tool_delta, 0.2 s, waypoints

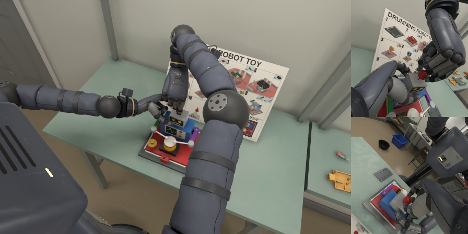R 44 608 491, 1 100 0, -15 0 -99, 10, tips 15 30 124, 16 64 125, 7 45 62, -10 42 56, -22 42 51. L 27 659 497, 84 42 -35, -38 0 -92, 53, tips 15 -13 124, 24 -81 125, 7 -81 125, -10 -40 66, -21 -39 59. Base. Camera 1591, 4 80 60, 100 -5 0

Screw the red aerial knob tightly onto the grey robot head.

R500500500500500500490t501512496i502488496m500500500r500500500l500500500 L500500500500500500492t500495500i500505500m500505500r500500500l500500500 B500500500
